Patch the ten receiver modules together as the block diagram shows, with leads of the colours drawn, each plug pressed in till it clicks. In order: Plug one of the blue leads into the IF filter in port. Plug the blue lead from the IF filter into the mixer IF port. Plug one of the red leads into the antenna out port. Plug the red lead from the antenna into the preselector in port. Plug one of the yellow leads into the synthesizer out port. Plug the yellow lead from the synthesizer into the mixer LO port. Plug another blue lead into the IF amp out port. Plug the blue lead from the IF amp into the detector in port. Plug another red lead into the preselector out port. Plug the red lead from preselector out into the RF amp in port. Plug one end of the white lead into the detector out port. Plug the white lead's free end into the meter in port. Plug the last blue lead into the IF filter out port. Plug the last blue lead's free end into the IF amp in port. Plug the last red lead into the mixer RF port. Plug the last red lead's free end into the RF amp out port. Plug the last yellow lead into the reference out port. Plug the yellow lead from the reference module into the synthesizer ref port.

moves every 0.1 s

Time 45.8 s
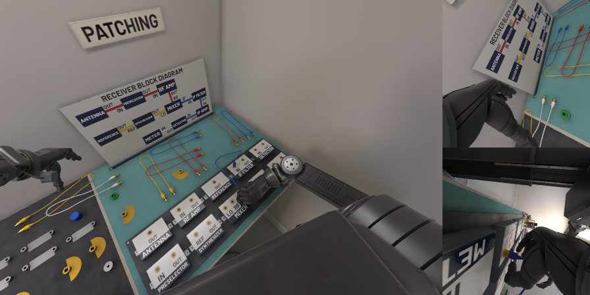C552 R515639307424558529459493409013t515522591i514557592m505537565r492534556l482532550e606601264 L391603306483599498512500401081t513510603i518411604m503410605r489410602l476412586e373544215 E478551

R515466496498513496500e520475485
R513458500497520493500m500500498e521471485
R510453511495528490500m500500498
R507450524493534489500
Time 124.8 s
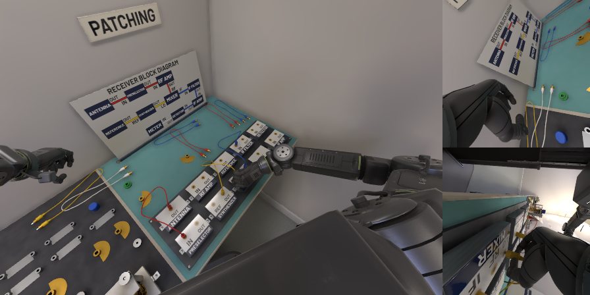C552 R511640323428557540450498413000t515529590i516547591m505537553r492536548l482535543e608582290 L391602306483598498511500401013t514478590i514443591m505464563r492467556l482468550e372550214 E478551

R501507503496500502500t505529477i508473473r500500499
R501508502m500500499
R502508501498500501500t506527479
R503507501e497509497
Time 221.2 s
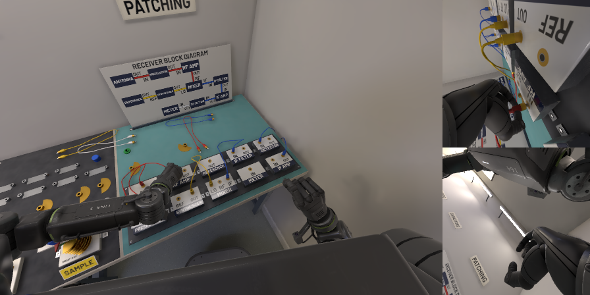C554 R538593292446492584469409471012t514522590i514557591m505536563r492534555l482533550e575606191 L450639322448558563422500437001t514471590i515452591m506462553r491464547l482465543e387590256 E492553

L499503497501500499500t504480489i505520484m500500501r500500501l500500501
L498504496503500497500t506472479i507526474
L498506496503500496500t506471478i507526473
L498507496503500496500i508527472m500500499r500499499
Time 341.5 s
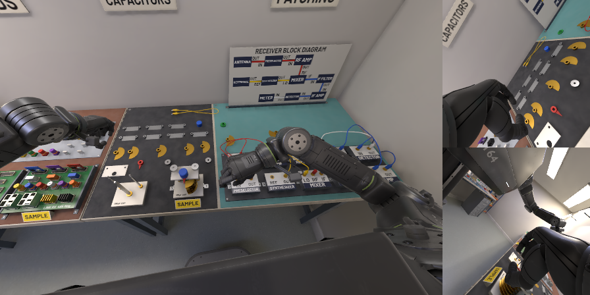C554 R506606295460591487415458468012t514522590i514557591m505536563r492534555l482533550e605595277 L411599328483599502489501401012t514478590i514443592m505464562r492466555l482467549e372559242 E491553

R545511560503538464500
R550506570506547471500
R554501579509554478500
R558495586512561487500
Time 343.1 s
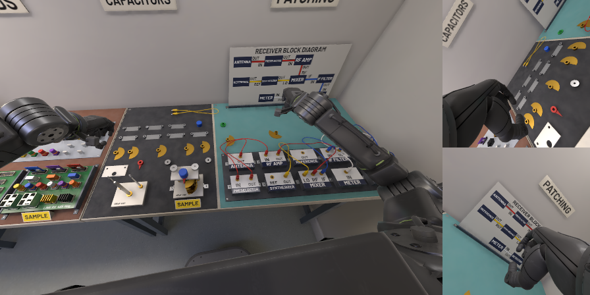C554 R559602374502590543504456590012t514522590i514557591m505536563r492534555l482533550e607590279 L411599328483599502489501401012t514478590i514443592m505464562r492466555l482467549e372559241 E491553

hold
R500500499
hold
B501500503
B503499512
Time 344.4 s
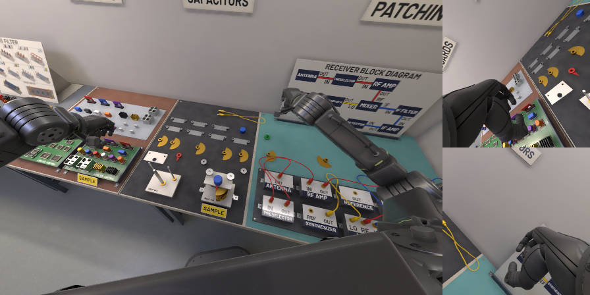C554 R559602374502590543504456590012t514522590i514557591m505536563r492534555l482533550e608590275 L411599328483599502489500401012t514478590i514443592m505464562r492466555l482467549e373559244 E491553

B521498578
B520498573
B518498566
B515498557
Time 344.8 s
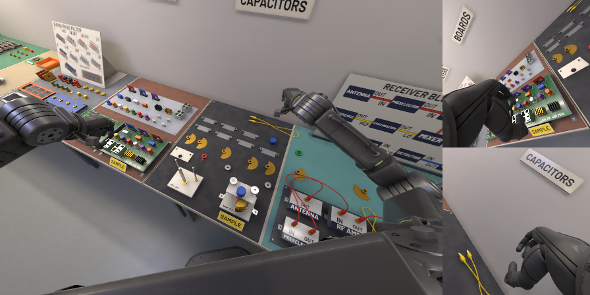C554 R559602374502590543504457590012t514522590i514557591m505536563r492534555l482533550e608590276 L411599328483599502489500401012t514478590i514443592m505464562r492466555l482467549e373559243 E491553

B512499546
B508499533
B505499519
hold
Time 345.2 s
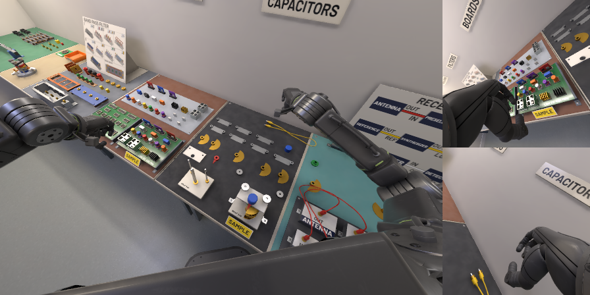C554 R559602374503590543504456590012t514522590i514557591m505536563r492534555l482533550e608590278 L411599328483599502489501401012t514478590i514443592m505464562r492466555l482467549e372559241 E491553

hold
hold
hold
hold
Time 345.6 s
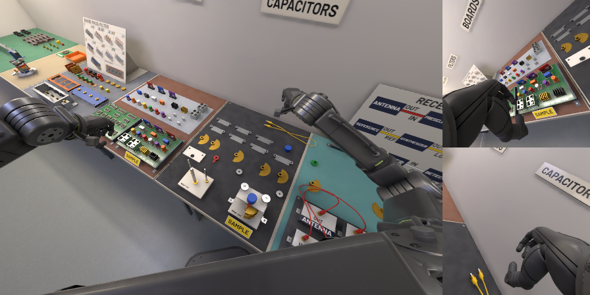C554 R559602374502590544504456590012t514522590i514557591m505536563r492534555l482533550e607590279 L411599328483599502489501401012t514478590i514443592m505464562r492466555l482467549e372559242 E491553

E499500
E486500
E459500
E426500
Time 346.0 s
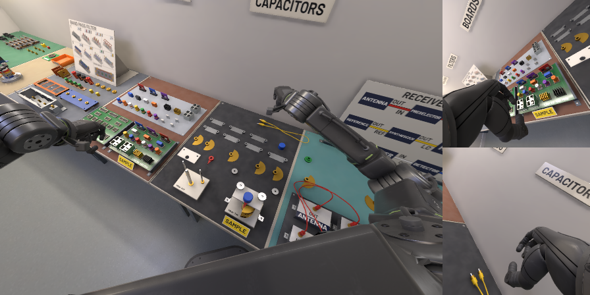C554 R547602378499590544497456590012t514522590i514557591m505536563r492534555l482533550e602590288 L403599320483599501498501400012t514478590i514443592m505464562r492466555l482467549e371559231 E486553

E400500
E392500
E405500
E436500
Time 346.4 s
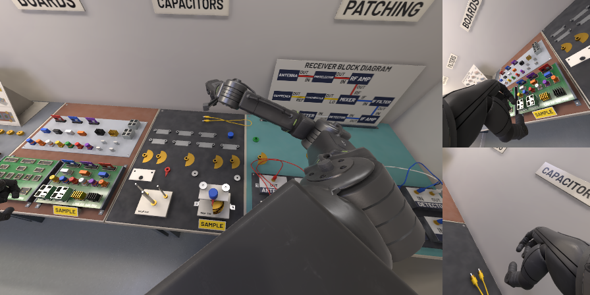C554 R489602385483590540464456583012t514522590i514557591m505536563r492534555l482533550e574590321 L376599278484599495535501406012t514478590i514443592m505464562r492466555l482467549e380559184 E465553

hold
hold
hold
hold
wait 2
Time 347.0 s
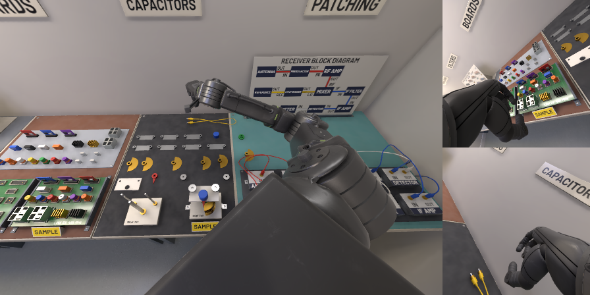C554 R470602383478590538455456578012t514522590i514557591m505536563r492534555l482533550e562590330 L372599263485599493545501411012t514478590i514443592m505464562r492466555l482467549e386559170 E458553

R500503501499504499500
R498509503497509499500
R496518507495517498500
R494525509493522497500
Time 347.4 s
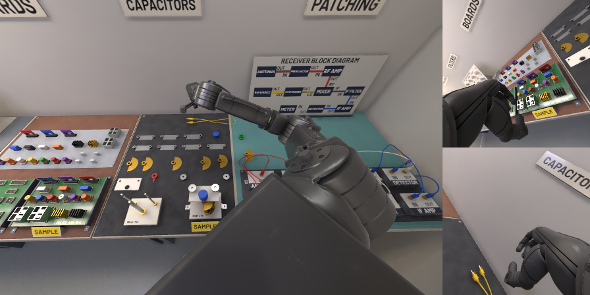C554 R470604384482591537461459582012t514522590i514557591m505536563r492534555l482533550e558593330 L371599263485599493545501411012t514478590i514443592m505464562r492466555l482467549e386559170 E458553

R494524509493522497500
R489518504494517498500e469501507
R488513501496513499500e485464525
R494513502496512499500e494436536
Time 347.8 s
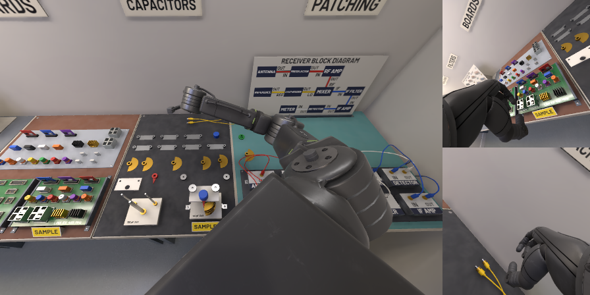C554 R466612386492594533478466592012t514522590i514557591m505536563r492534555l482533550e548594332 L372599263485599493545501411012t514478590i514443592m505464562r492466555l482467549e386559170 E458553

R503514507496514499500e495427535
R508515509495514499500e489437526
R505516509494516500500e479448519
R499527512491523500500e459456514
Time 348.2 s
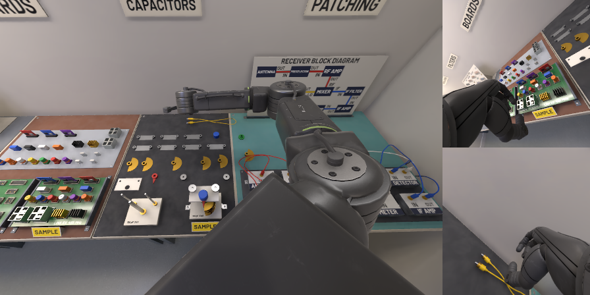C554 R466618388498596528495472596012t514522590i514557591m505536563r492534555l482533550e545572342 L372599263484599493545501411012t514478590i514443592m505464562r492466555l482467549e386559170 E458553

R495537517489532500500e439466508
R493545521488536501500e427481501
R492547521489535502500e426496493
R493543517492528502500e438507487
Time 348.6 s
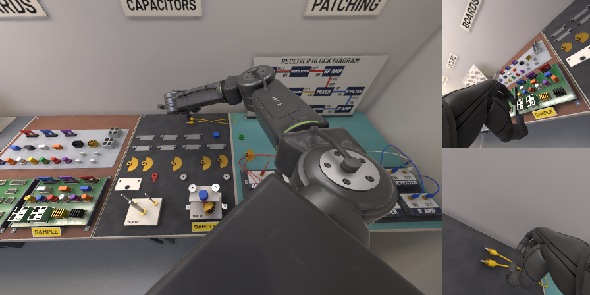C554 R465633395505599514533485593012t514522590i514557591m505536563r492534555l482533550e525564343 L372599263485599493545500411012t514478590i514443592m505464562r492466555l482467549e387559170 E458553

R494537512494520502500e450517485
R497528505497512502500e466518488
R499520501498506501500
R501512499
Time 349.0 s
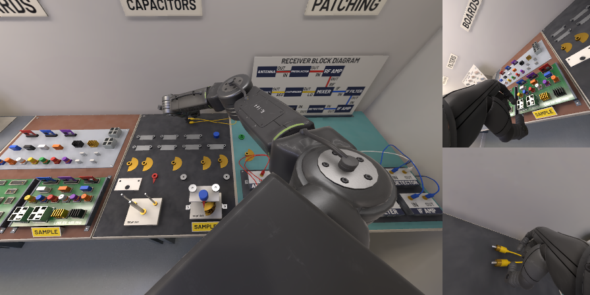C554 R463642397505599509546489588012t514522590i514557591m505536563r492534555l482533550e512569339 L372599263485599493545501411012t514478590i514443592m505464562r492466555l482467549e387559170 E458553

hold
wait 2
R501500499
hold
hold
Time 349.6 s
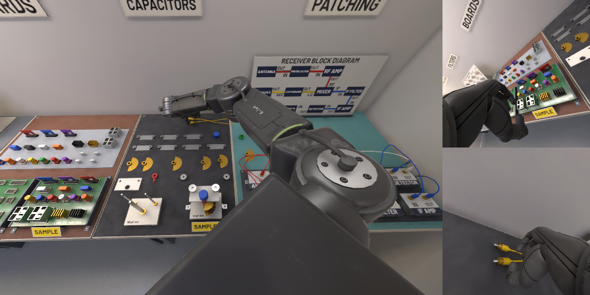C554 R463643397505599509546489588012t514522590i514557591m505536563r492534555l482533550e511570339 L372599263485599493545501411012t514478590i514443592m505464562r492466555l482467549e387559170 E458553

R501504500501495500500
R500509501502491499500t501504499i501496499m500500499r500500499l500500499
R500513501503490499500t500501500i500499500r499500500l501500500
R501513501503492499500t501505498i501495498m500500499r500500499l500500499
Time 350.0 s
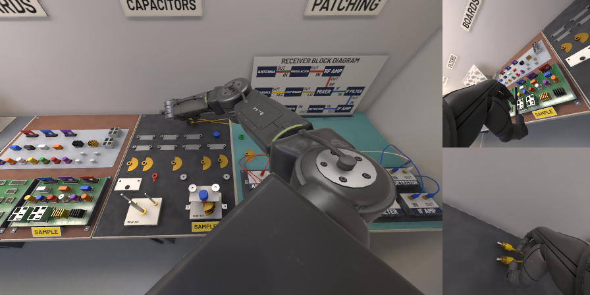C554 R463646397505599512539487591009t515524590i515555591m505536562r491534555l482533550e512571339 L372599263485599493545501411012t514478590i514443592m505464562r492466555l482467549e386559170 E458553

R501512501502495500500t500499501i500501501m500500501r500500501l500500501
R501510501t500499501m500500501
R501507500
R502505500
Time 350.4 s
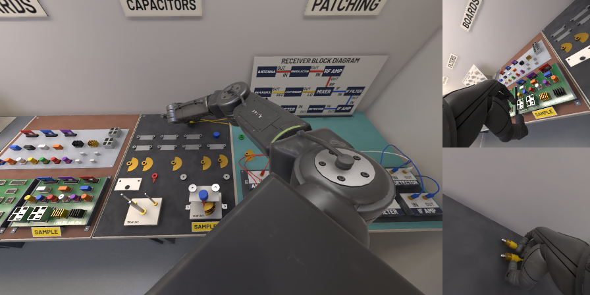C554 R463649398505599513536486592010t515524591i515556592m505536563r492534556l482533551e512573338 L372599263485599493545501411012t514478590i514443592m505464562r492466555l482467549e387559170 E458553

hold
hold
hold
Rt500503500i500497500
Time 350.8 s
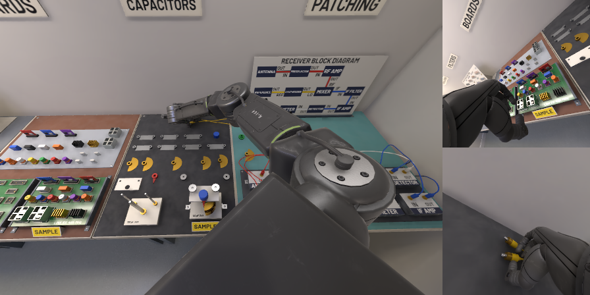C554 R463650398505599513536486592010t515524591i515555592m505536563r492534556l482533551e512574338 L372599263485599493545501411012t514478590i514443592m505464562r492466555l482467549e386559170 E458553

Rt500505500i500495500
Ri500495500
Ri501495500
R501500499t500502498i501495497m500500499r500500499l500500499
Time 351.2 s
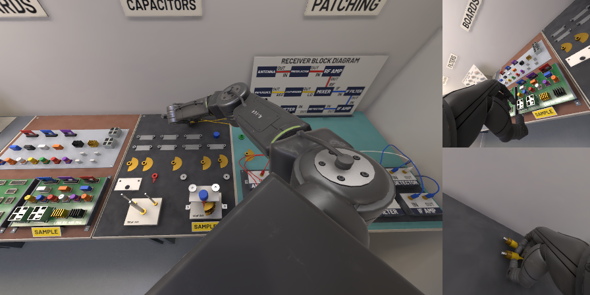C554 R463650398505599513536486592003t515528591i515551592m505536563r492534556l482533551e512574338 L372599263485599493545501411012t514478590i514443592m505464562r492466555l482467549e386559170 E458553

Rt502512492i503487491m500500498r500500498l500500498
Rt503521486i504480485m500500497r500500497l501500498
Rt504522485i505480485m500500497l501501498
Rt503523486i505479485m500500497r500500498l501501498
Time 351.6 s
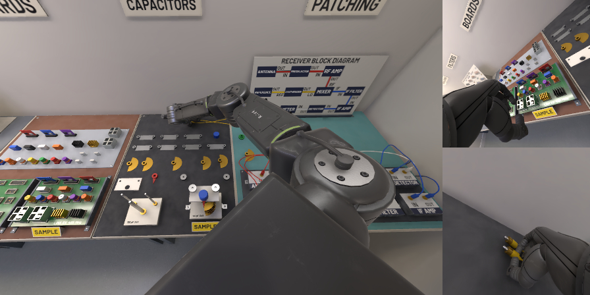C554 R463650398505599513536486592000t516530588i516548590m505536559r492534553l482533548e512574338 L372599263485599493545501411012t514478590i514443592m505464562r492466555l482467549e386559170 E458553

Rt502519490i504482489m500500497r500500498l501500498
Rt501514493i503485492r500500498l500500498
Rt501510495i503488494m500500497r500500498l500500498
Rt501509496i502489494r500500498l500500498
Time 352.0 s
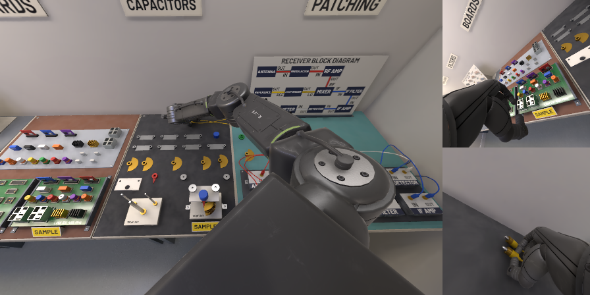C554 R463650398505599513536486592000t515530589i515549591m506536556r492534551l482533545e512574338 L372599263485599493545501411012t514478590i514443592m505464562r492466555l482467549e386559170 E458553

Rt501509495m500500498r500500498
Rm500500498r500501498l500500498
hold
R501499498500499500500
